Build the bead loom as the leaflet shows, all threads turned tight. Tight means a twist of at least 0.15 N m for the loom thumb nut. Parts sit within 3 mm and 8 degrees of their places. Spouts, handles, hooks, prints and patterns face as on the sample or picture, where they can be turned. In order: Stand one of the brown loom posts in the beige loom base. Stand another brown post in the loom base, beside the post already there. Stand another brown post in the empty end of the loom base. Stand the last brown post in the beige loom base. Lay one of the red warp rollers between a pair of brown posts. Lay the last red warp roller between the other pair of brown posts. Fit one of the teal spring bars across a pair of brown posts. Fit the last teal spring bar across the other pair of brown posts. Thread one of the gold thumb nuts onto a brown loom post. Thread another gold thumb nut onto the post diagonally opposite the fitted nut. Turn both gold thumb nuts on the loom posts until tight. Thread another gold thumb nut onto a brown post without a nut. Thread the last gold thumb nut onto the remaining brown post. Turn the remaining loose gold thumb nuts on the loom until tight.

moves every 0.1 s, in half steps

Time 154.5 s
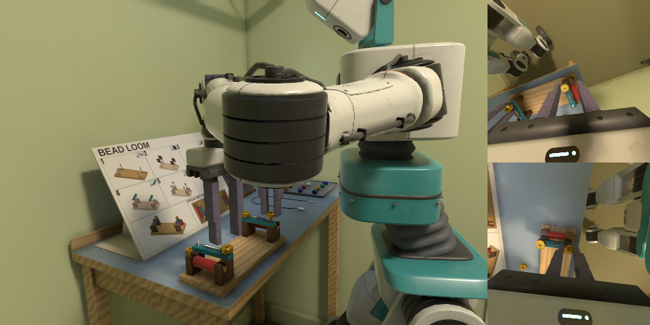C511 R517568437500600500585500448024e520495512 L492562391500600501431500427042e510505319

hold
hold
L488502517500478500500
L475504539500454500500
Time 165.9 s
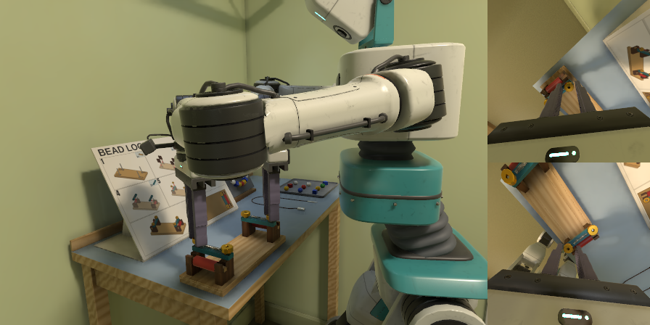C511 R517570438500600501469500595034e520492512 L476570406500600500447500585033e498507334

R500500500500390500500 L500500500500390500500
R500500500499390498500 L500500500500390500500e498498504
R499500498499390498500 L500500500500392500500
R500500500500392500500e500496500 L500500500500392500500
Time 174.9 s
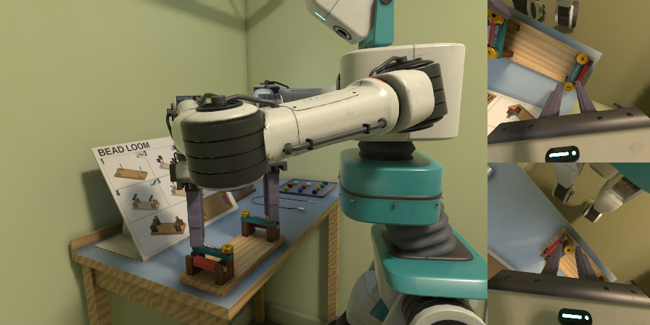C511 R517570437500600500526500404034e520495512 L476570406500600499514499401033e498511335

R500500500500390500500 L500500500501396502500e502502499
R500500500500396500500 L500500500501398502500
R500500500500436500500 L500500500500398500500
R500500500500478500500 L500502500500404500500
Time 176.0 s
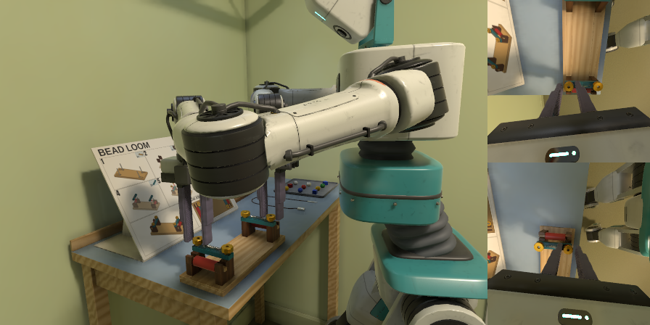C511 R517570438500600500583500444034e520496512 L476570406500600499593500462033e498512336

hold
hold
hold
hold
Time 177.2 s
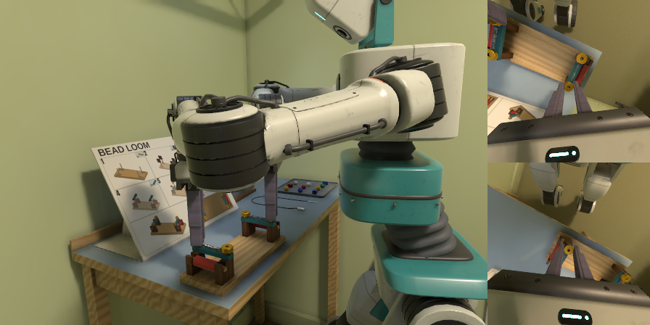C511 R517570437500600500480500402024e520495512 L476570406499600500501500400023e498511335

R498500504500610500500 L502500499499610498500e499488498
R498500504500610500500 L502500499499610498500
R500500503502612499500 L499500498499612498500
R500500503502612499500 L499500498500612500500
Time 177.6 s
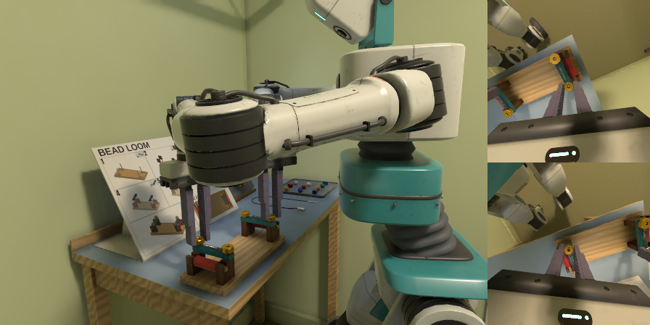C511 R517570437500600500409500458024e520495512 L476570406500600500420500440023e498509335

R501500502502610499500 L499500498500610500500
R503500503502610499500e500490497 L499500498500610500500
R503500503502610499500 L499500498498610501500e498490501
R504500502502610499500 L499500498498610501500
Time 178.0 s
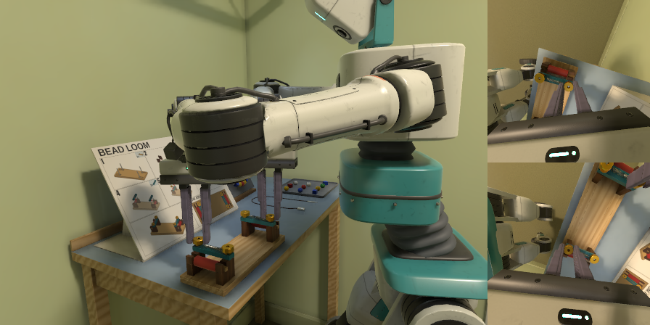C511 R516570437500600500408500539024e520493512 L476570407500600500402500519023e498508335

R504500502502612499500 L497500497500610500500
R504500502502612499500 L497500497500610500500
R507500502502610499500 L496500498498610501500
R507500502500610500500 L496500498498610501500e498494501
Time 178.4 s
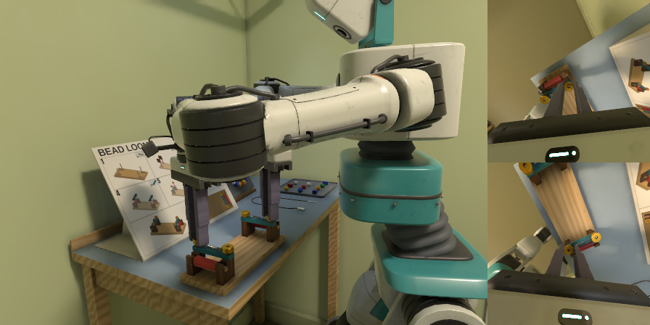C511 R516570437500600500457500590024e520492512 L477570406500600500440500580023e498508335

R506500501500610500500 L496500498498610501500
R506502501500610497500 L496500498498610501500
R506502501500610497500 L496500498498610501500
R506502501499610498500 L496500498498612501500e498494501
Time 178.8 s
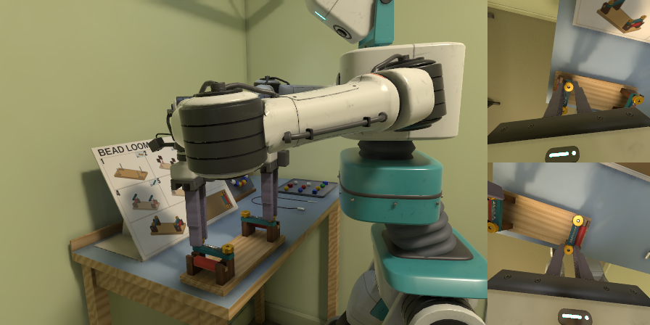C511 R516570438499600500538500592024e520492512 L477570406500600500518500598023e498507335

R506502498499610498500 L497500500500612500500
R506502498499610498500 L497500500500610500500
R504502499499604498500e501490502 L497500500500602500500
R503502497499564498500 L497500500501564502500
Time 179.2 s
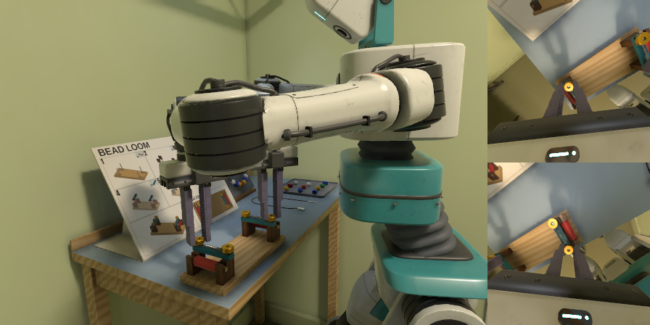C511 R517570438500600500595500530024e520490512 L477570406500600499587500549023e498506335

R503500497499522498500 L497500500501524502500
hold
hold
R502500499500500500510 L497500500500498500510
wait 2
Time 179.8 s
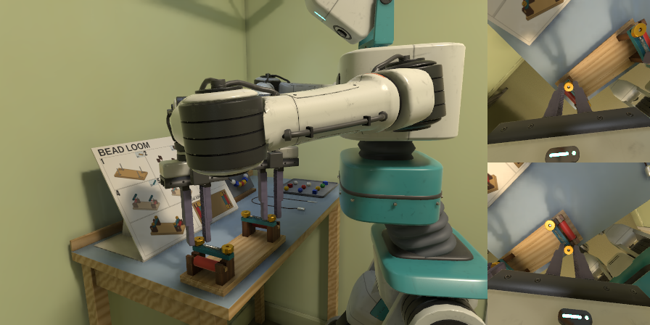C511 R517570438500600500597500526024e520490512 L477570406500600500589500545023e498506334

hold
hold
hold
R500500500500492500500 L500500500500492500500
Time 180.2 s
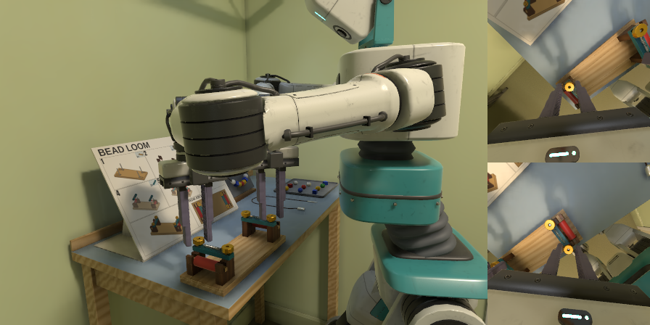C511 R517570438500600500596500527034e520490512 L476570406500600500589500546033e498506334

R500500500500454500500 L500500500500454500500e498492501
R500500500500412500500 L500500500500412500500
R500500500500392500500 L500500500498392501500
R500500500500390500500 L500500500498390501500
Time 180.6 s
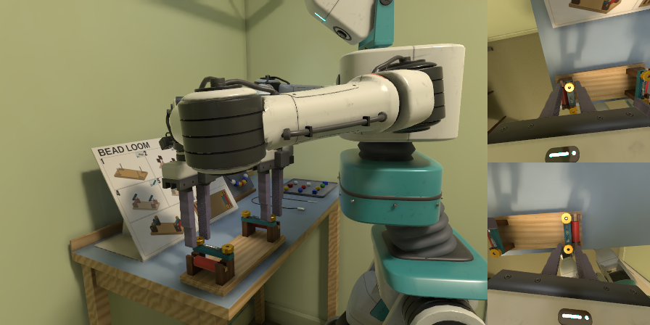C511 R517570437500600500561500579034e520491512 L476570406500600499543501590033e498506335

R498500501500390500500 L500500500501390502500
R498500501500390500500 L501500502501390502500
R500500500500390500500 L501500502500390500500e500502500
R500500500500390500500 L500500500500390500500
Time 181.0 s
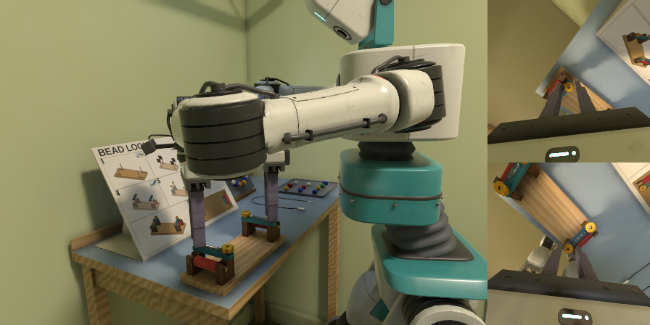C511 R517570438500600500482500598034e520492512 L476570406500600500463500593033e498507335

R500500500500390500500 L500500500500390500500
R500500500500390500500 L500500500500390500500
R500498500500390500500 L500498500500388500500e500500500
R500498500500390500500 L500498500500388500500
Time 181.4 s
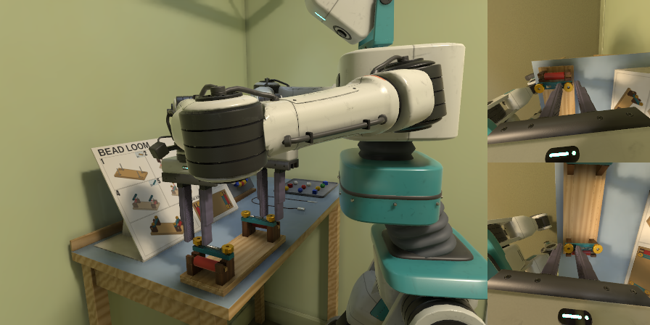C511 R517570438500600500421500562034e520493512 L476570406500600500410500544033e498508335

R500500500500390500500 L500500500500390500500
R500500500500388500500 L500500500500390500500
R500500500500388500500 L500500500500390500500e500500500
R500500500500390500500 L500500500500390500500
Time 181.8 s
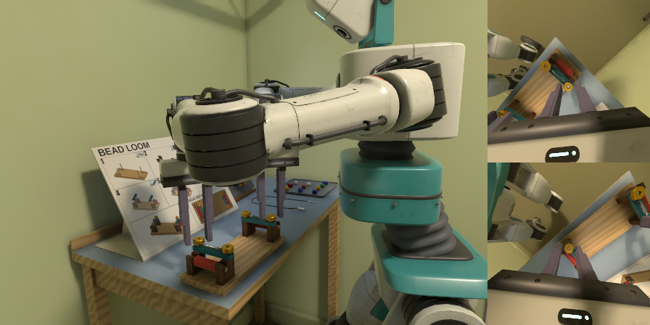C511 R517569438500600500404500473034e520494512 L476570406500600500411500454033e498509335

R500500500502390499500 L500500500500390500500
R500500500502390499500 L500500500500390500500
R500500500500390500500 L500498500500390500500e498500504
R500500500500390500500 L500500500500390500500
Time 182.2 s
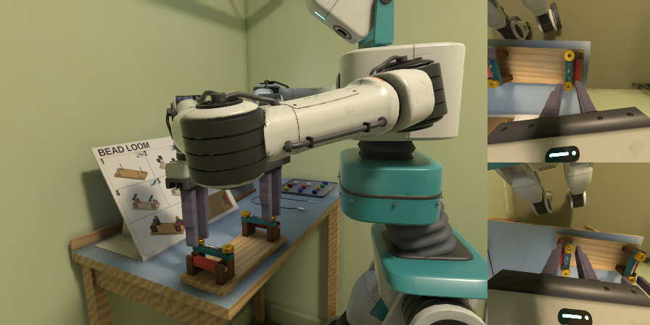C511 R517570438500600500455500411034e520495512 L476570406500600500474500403033e498510335

R500498500500390500500 L500500500500390500500
R499498498500390500500 L500500500500388500500
R500500500500390500500 L500500500500388500500e500502500
R500500500500390500500 L500500500500390500500
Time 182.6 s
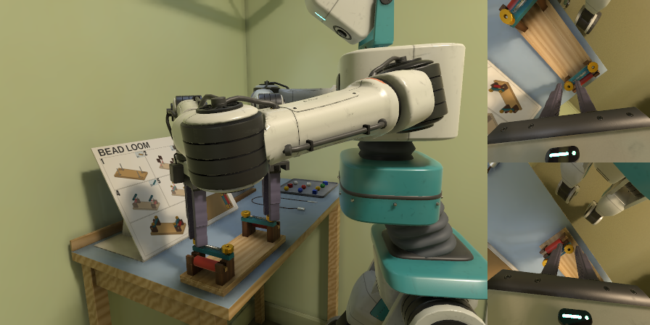C511 R517569438500600500536500407034e520496512 L476570406500600500555500416033e498511335

R500500500500390500500 L500498500500390500500
R500500500500396500500 L500498500501398502500
R500500500500436500500 L500500500500436500500
R500500500500478500500 L500500500500476500500
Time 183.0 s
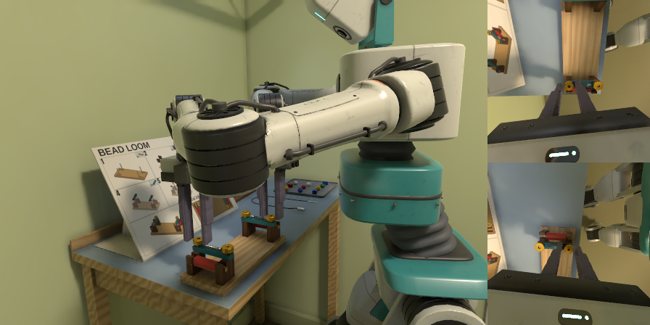C511 R517569437500600500582500443034e520496513 L476569406500600500592500462033e498512335

hold
hold
R500500500500500500467 L500500500500502500466
hold
hold
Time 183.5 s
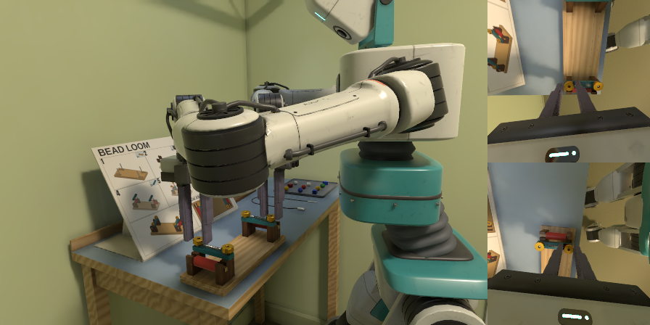C511 R517569437500600500582500443024e520496513 L476569406500600500592500462033e498512335

hold
hold
hold
R500500500502508499500e499492496 L500500500500508500500
